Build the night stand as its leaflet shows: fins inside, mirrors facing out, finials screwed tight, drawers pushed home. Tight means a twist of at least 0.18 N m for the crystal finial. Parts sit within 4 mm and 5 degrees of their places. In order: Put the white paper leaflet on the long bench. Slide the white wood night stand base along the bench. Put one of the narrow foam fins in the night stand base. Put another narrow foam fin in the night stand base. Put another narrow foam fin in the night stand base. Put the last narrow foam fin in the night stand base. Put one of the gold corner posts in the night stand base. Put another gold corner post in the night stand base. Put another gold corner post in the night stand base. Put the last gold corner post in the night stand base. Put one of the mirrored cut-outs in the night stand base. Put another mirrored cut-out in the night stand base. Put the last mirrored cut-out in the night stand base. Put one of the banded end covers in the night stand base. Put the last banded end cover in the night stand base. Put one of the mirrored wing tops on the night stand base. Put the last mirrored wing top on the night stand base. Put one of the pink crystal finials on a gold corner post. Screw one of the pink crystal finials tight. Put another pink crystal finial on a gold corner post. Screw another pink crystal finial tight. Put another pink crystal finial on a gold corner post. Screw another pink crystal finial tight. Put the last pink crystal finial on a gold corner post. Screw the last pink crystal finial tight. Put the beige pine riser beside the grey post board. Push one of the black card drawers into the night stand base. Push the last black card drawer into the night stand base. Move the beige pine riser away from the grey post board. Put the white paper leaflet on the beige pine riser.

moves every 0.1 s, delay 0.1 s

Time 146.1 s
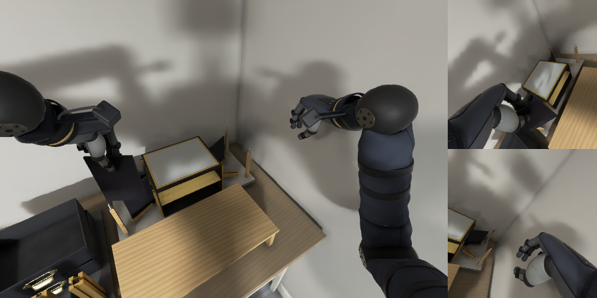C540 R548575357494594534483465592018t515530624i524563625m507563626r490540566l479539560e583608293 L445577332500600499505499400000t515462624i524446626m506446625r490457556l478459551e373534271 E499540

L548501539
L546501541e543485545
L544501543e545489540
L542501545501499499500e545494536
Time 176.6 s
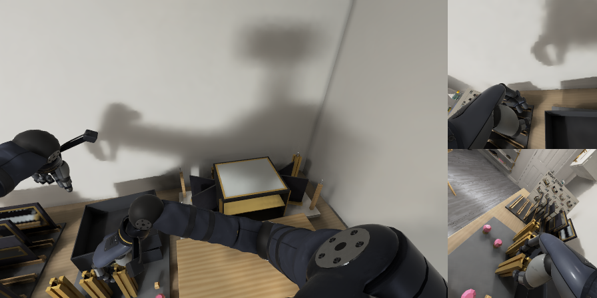C535 R434639311500600500403500477024t515525625i524564625m506564625r490540565l478539559e530622322 L386605355495600503575506434017t515469625i524437626m506437626r490460566l478461559e402556256 E457535

Rt502523493i498490497m499489496r500500497
Rm499488496r500500497l501501498
Rr500500497l501500498
Rr500500497l500500498
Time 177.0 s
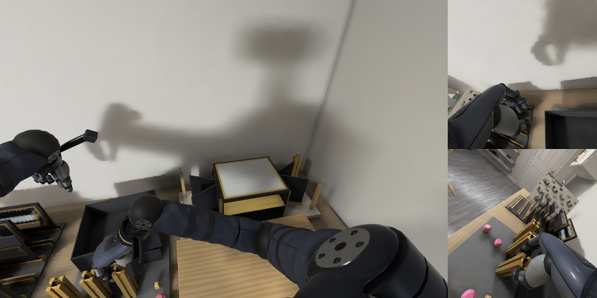C535 R434639311500600500403500477022t515527624i523564625m506563626r490540561l479540556e530622322 L386605355495600503575506434017t515469625i524437626m506437626r490460566l478461559e402556257 E457535

Rr500500497l500500498
hold
R500498499500500499500r500501497l500501498
R500490499
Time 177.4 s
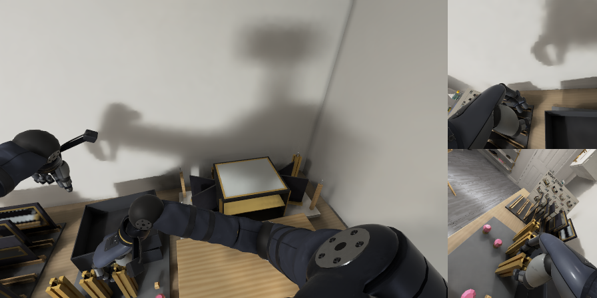C535 R434639311500600500403500477022t516526624i523564625m506563626r490540559l479540553e530622322 L386605355495600503575506434017t515469625i524437626m506437626r490460566l478461559e402556256 E457535

R500480500
R500464500r499501499l500501499e486492507
R500451500
R500442500
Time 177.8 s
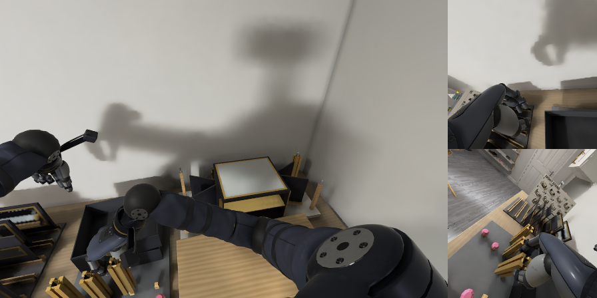C535 R434625311500600500403500477022t516527624i523564625m506563626r490541557l478542552e524618325 L386605355495600503575506434017t515469625i524437626m506437626r490460566l478461559e402556256 E457535

R500438500r500502499l500500499
R500436500
R503439501500502500500e479460525
R519455509500508500500e509460532
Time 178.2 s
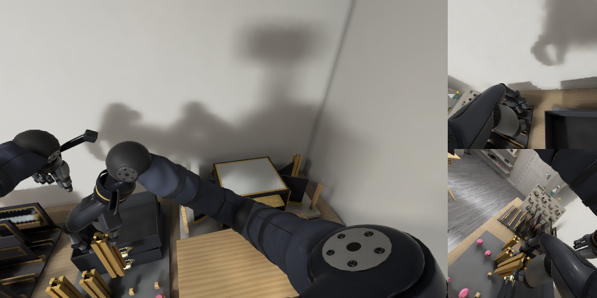C535 R434598311500600500402500478022t516527624i523564625m506563626r490543556l478542551e513604334 L386605355495600503575506434017t515469625i524437626m506437626r490460566l478461559e402556257 E457535

R538473518500515500500e537468531
R552487524499518500500e555480524
R557494526499518500500e561490514
R558497527499517500500e563495505
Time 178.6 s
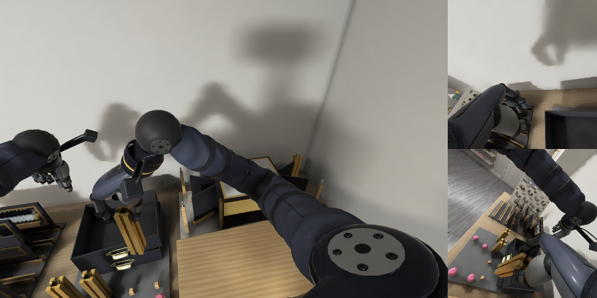C535 R450590319500600500400500499022t516527624i523564625m506563626r490543556l478542551e526595343 L386605355495600503575506434017t515469625i524437626m506437626r490460566l478461559e402556256 E457535

R557498526500516499500
R558499526500516499500
R558499527500516499500e570491487
R557499527500515499500e565493480
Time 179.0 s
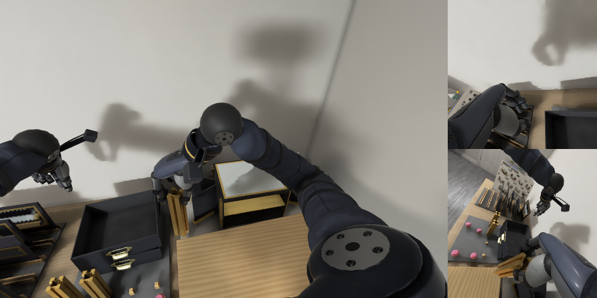C535 R479589332499600500404499527022t516527624i523564625m506563626r490543556l478542551e563591342 L386605355495600503575506434017t515469625i524437626m506437626r490460566l478461559e402556256 E457535

R554499525500514499500e560494475
R551499524500514499500e550500471
R550499524500513499500e535512470
R552500525500514499500e529515468
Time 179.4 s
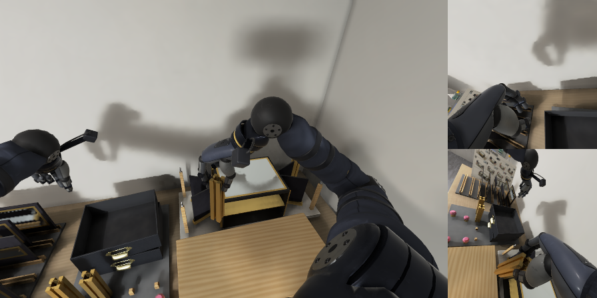C535 R501589342499600500411499546022t516527624i523564625m506563626r490543556l478542551e583592330 L386605355495600503575506434017t515469625i524437626m506437626r490460566l478461559e402556257 E457535

R555500526500515499500e527514467
R558500527500515499500e528508466
R559500528500516499500e526505467
R559500528500516499500e522502470
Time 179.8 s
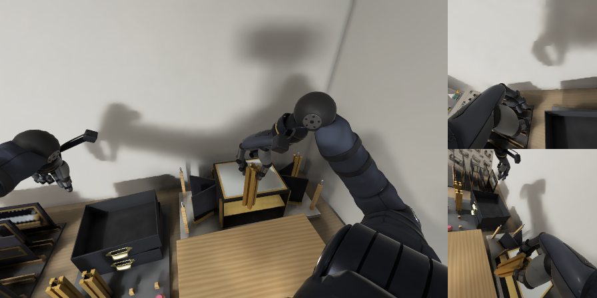C535 R525589353499600500423499564022t516527624i523564625m506563626r490543556l478542551e594597315 L386605355495600503575506434017t515469625i524437626m506437626r490460566l478461559e401556256 E457535

R559500528500516499500t500522493i499490497e519500473
R560501528500516499500e518497475
R560500528500516499500e514497480
R560500528500516499500e508499486
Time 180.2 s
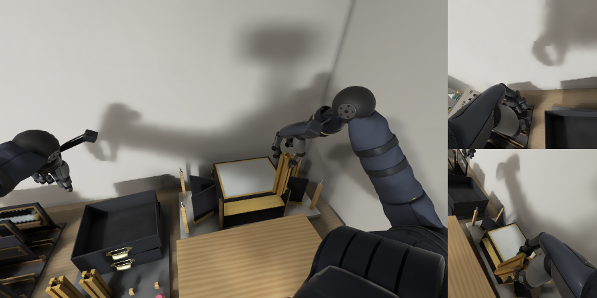C535 R549588365499600500440499580022t515527624i523564625m506564626r490543556l478542551e602597305 L386605355495600503575506434017t515469625i524437626m506437626r490460566l478461559e402556256 E457535

R560501528500517499500
R560502528500517499500
R560502527500518498500
R556503525500518498500
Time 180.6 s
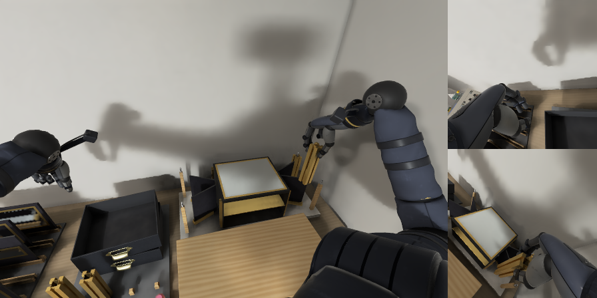C535 R571588375499600500459499591022t514527624i523564625m506564626r490543556l478542551e602597303 L386605355495600503575506434017t515469625i524437626m506437626r490460566l478461559e402556256 E457535

R548505521500518499500
R534511515500514499500
R517518507500507499500
R505518501t502522494e501507490
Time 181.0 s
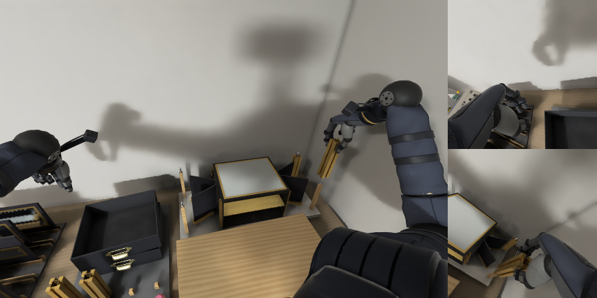C535 R588592383499600500480500598022t514527624i523564625m506564626r490543556l478542551e603597302 L386605355495600503575506434017t515469625i524437626m506437626r490460566l478461559e401556256 E457535

R501510499
hold
hold
hold
R500504501500500498500
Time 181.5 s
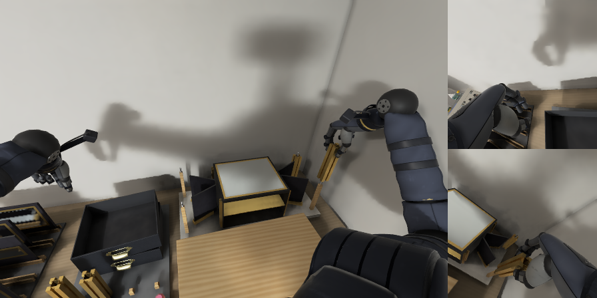C535 R589594383500600500480500598022t515527624i523564625m506564626r490543556l478542551e603597301 L386605355495600503575506434017t515469625i524437626m506437626r490460566l478461559e402556256 E457535

R500509503500501497500
R500513502
R499516501
R500518500
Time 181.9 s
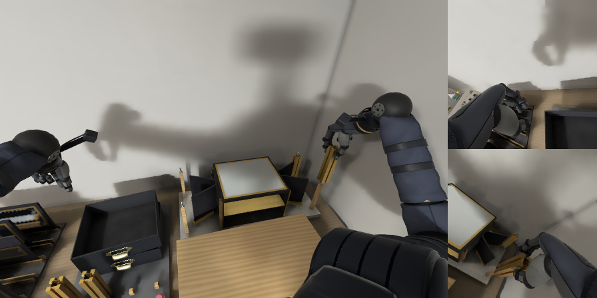C535 R589598384503600500481501598022t515527625i523564625m506564626r490543556l478542551e603598300 L386605355495600503575506434017t515469625i524437626m506437626r490460566l478461559e402556256 E457535

R500519500
R500524499t503522493
R500529499
R500535500
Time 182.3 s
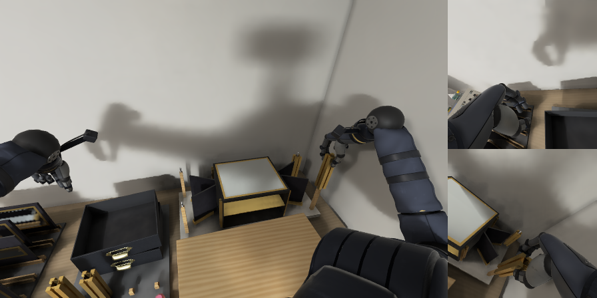C535 R589607384503600500481501598022t515527625i523564625m506564626r490543556l478542551e602602296 L386605355495600503575506434017t515469625i524437626m506437626r490460566l478461559e402556256 E457535

R500539500
R500541500
R500539499
R500533499
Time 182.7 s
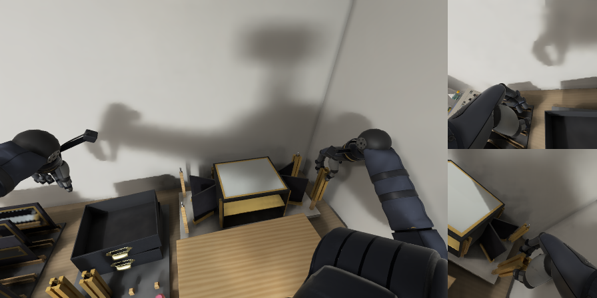C535 R589625384503600500481501598022t516527624i523564625m506563626r490543556l478542551e598610289 L386605355495600503575506434017t515469625i524437626m506437626r490460566l478461559e402556256 E457535

R500527500
R500521500
R500515500e500502495
R500508500e501500497
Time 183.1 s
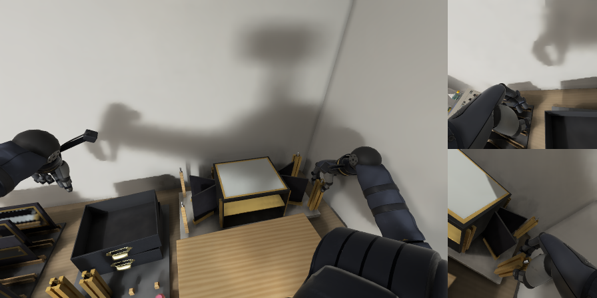C535 R589636384503600500481501598022t516527624i523564625m506563626r490543556l478542551e597613286 L386605355495600503575506434017t515469625i524437626m506437626r490460566l478461559e402556256 E457535

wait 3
Rt500511498i500495499m500494498
Rt500501500i500500501m500499500
Rt500499500i500502500m500501500
Rt500498500i500503500m500503500
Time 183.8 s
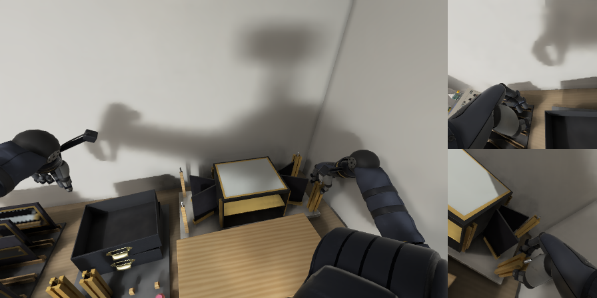C535 R589637384503600500481500598025t516525625i524565626m506564626r490543556l478542551e597613286 L386605355495600503575506434017t515469625i524437626m506437626r490460566l478461559e402556257 E457535

Rt500497499i500504499m500504499
Rt500493500i500507500m500510500r500499502l500499501
Rt500493500i500508500m500510500r500496504l501498505
Rt499496500m500506500r500499505l501499504
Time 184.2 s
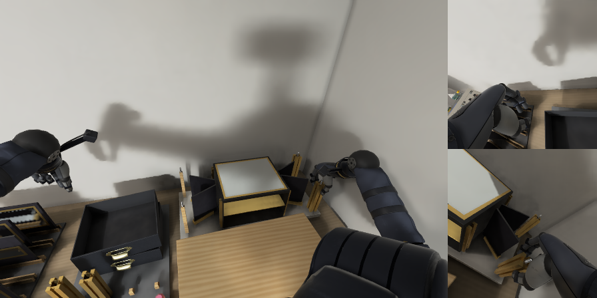C535 R589638384503600500481501598033t516521624i524569625m506569626r490543556l478541551e597613286 L386605355495600503575506434017t515469625i524437626m506437626r490460566l478461559e402556256 E457535

Rt499499500r500499503l501498504
Rr500501504l500499504
R500496499t500501500l500500504
R500488499r500501503
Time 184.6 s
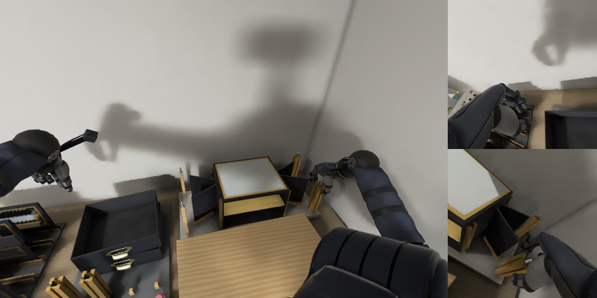C535 R589637384503600500481501598043t515517625i524575626m506575626r490541562l478539557e597613286 L386605355495600503575506434017t515469625i524437626m506437626r490460566l478461559e402556256 E457535

R500479500r500500502
R500472500
R500472500r500499501
R500476500r500499501
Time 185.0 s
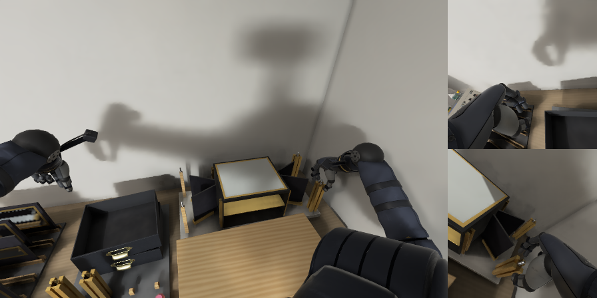C535 R589630384503600500481500598042t515518625i524575626m506575626r490541565l478539559e599611288 L386605355495600503575506434017t515469625i524437626m506437626r490460566l478461559e402556256 E457535

R500484500
hold
hold
hold
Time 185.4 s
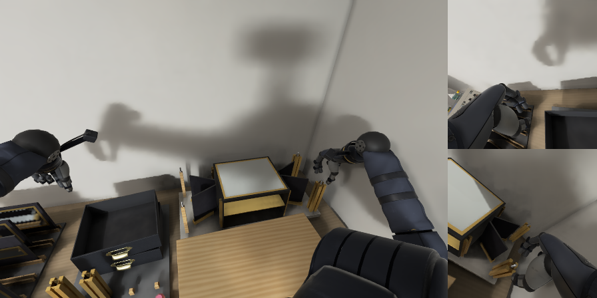C535 R589623384503600500481500598042t515518625i524575626m506575626r490540566l478539559e600608290 L386605355495600503575506434017t515469625i524437626m506437626r490460566l478461559e402556256 E457535

R493495499500497500500 L498493497
R484491498500493500500 L495486492
R471489497500490500500 L487482482
R458490497500489500500 L480483471
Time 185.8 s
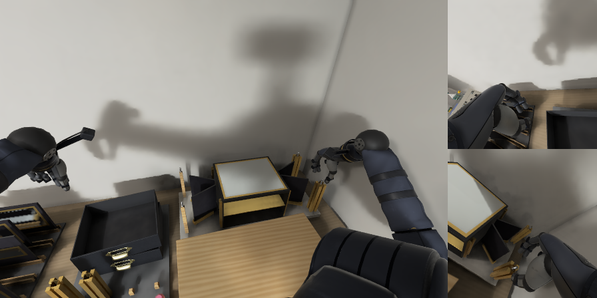C535 R584620384503600500474501597042t515518625i524575626m506575626r490540566l478539559e600607291 L385601353495600503575506434017t515469625i524437626m506437626r490460566l478461559e397554253 E457535

R446491495500487500500 L472486461
R440492494500485500500 L469490457e468492457
R438493494500485501500 L470494458
R439495493500486501500 L475496463
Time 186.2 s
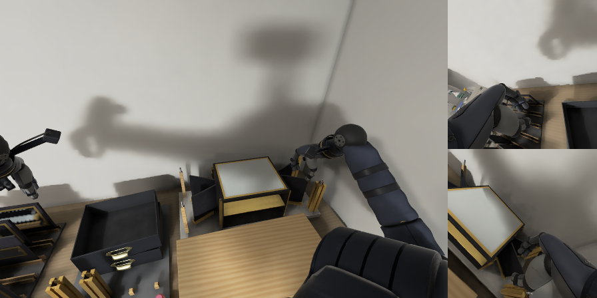C535 R561617382503600501455501589042t515518625i524575626m506575626r490540566l478539559e599606298 L373596337495600503575506434017t515469625i524437626m506437626r490460566l478461559e385551236 E457535

R439496492500487501500 L482498473
R439497491500486501500 L488499482
R439497490500486501500e495485526 L493500491
R439498488500486501500e494482528
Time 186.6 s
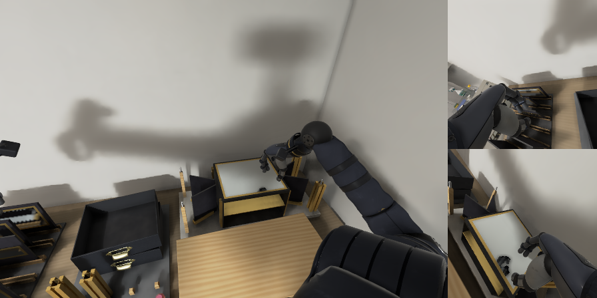C535 R538615379503600501440501580042t515518625i524575626m506575626r490540566l478539559e597603306 L366595327495600503575506434017t515469625i524437626m506437626r490460566l478461559e380551228 E457535

R440498485499487501500
R440498483499487501500
R440498481500486502500
R441498478500486502500e478485532
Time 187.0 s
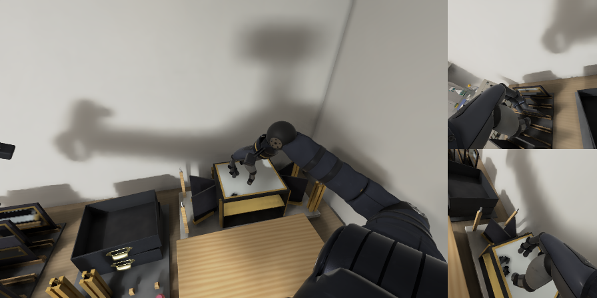C535 R509615372503600501423502564042t515518625i524575626m506575626r490540566l478539559e592592323 L366595326495600503575506434017t515469625i524437626m506437626r490460566l478461559e380551227 E457535

R443499476500486501500e468501529
R444499475500486501500e458516524
R443499472500486502500e451524519
R444499469500487502500
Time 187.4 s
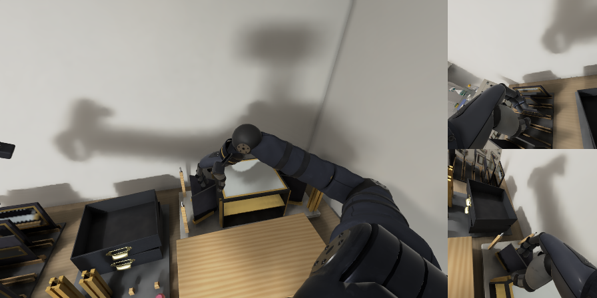C535 R484614361502600501412501547042t515518625i524575626m506575626r490540566l478539559e575596333 L366595326495600503575506434017t515469625i524437626m506437626r490460566l478461559e380551227 E457535

R446500467500487501500
R448500465500486501500
R449501464500486501500
R450501462499486500500
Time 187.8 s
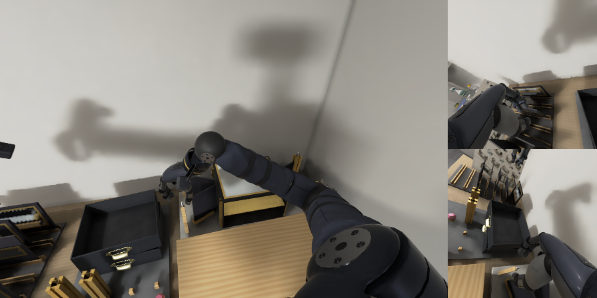C535 R461614347501600501404500528042t515518625i524575626m506575626r490540566l478539559e552604338 L366595326495600503575506434017t515469625i524437626m506437626r490460566l478461559e380551227 E457535

R452501461499486500500
R453502459500486501500
R454503458500486501500
R455503458500486501500
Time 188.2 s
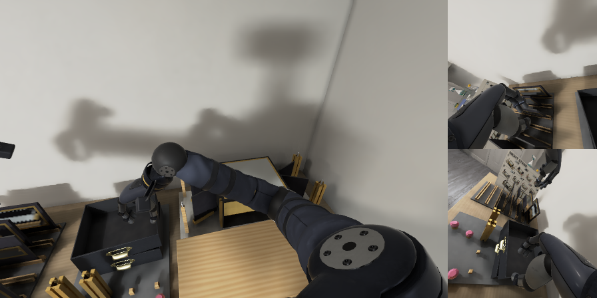C535 R441615330501600501400501508042t515518625i524575626m506575626r490540566l478539559e530607336 L366595326495600503575506434017t515469625i524437626m506437626r490460566l478461559e380551227 E457535

R455504458500486501500
R457506458500485501500
R465513465499486500500
R475519474499488500500
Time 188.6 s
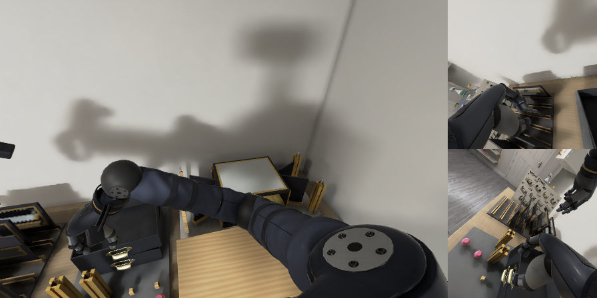C535 R422618312500600501401500486042t515518625i524575626m506575626r490540566l478539559e512607331 L366595326495600503575506434017t515469625i524437626m506437626r490460566l478461559e380551227 E457535

R487522487500493501500
R496521496
R501513500
hold
